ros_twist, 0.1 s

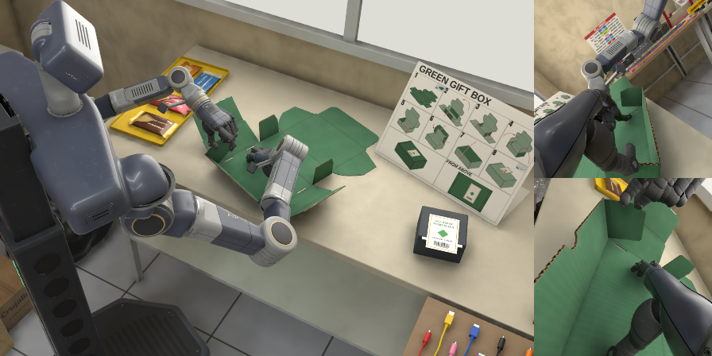R 526 -5 -3, 1 2 -100, 12 99 2, 96, tips 15 -37 105, 22 130 107, 3 131 107, -13 131 104, -30 124 84. L 446 74 99, 7 -46 -89, -14 87 -46, 33, tips 18 -14 109, 15 -80 111, 6 -43 74, -10 -40 66, -22 -39 60. Base. Camera -227 -1014 1263, 43 56 -71, 81 -59 2

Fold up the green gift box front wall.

right_twist: {linear: {x: 0.000, y: 0.000, z: 0.000}, angular: {x: 0.00, y: 0.00, z: 0.00}}
right_gripper: {position: 0.096}
right_thumb: {thumb_x: 0.000, thumb_y: 0.000, thumb_z: 0.000}
right_index: {index_x: 0.000, index_y: 0.000, index_z: 0.000}
right_middle: {middle_x: 0.000, middle_y: 0.000, middle_z: 0.000}
right_ring: {ring_x: 0.000, ring_y: 0.000, ring_z: 0.000}
right_little: {little_x: 0.000, little_y: 0.000, little_z: 0.000}
left_twist: {linear: {x: 0.096, y: 0.004, z: -0.010}, angular: {x: 0.00, y: 0.00, z: 0.00}}
left_gripper: {position: 0.034}
left_thumb: {thumb_x: 0.000, thumb_y: 0.000, thumb_z: 0.000}
left_index: {index_x: 0.000, index_y: 0.000, index_z: 0.000}
left_middle: {middle_x: 0.000, middle_y: 0.000, middle_z: 0.000}
left_ring: {ring_x: 0.000, ring_y: 0.000, ring_z: 0.000}
left_little: {little_x: 0.000, little_y: 0.000, little_z: 0.000}
cmd_vel: {linear: {x: 0.000, y: 0.000}, angular: {z: 0.00}}
